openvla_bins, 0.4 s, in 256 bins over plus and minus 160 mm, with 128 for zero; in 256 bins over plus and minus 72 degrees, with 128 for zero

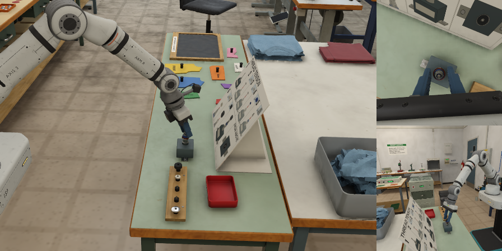R -7 20 1522, 29 74 61, 45 46 -77, 31. Base. Camera 877, 3 -86 -50

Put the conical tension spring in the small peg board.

128 128 128 128 128 128 27 128 128 128
